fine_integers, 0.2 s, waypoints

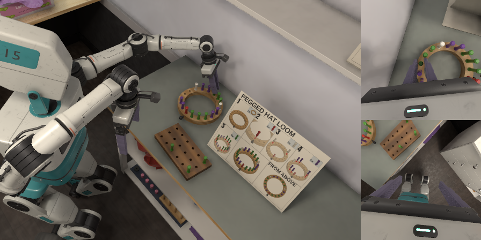R 372 -25 316, 0 0 -100, 0 -100 0, 128. L 640 501 68, 33 -9 -94, -21 -98 2, 22. Base. Camera 590 -592 1178, -6 61 -79, 98 19 8
37198,-2457,31609,31412,1,-5,12800,64016,50100,6804,30207,-3080,5281,2236,0,0,0

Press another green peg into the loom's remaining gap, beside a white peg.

37212,-2443,31610,31417,1,2,12800,63518,48779,9807,30219,-3078,5275,2236,46,8,4
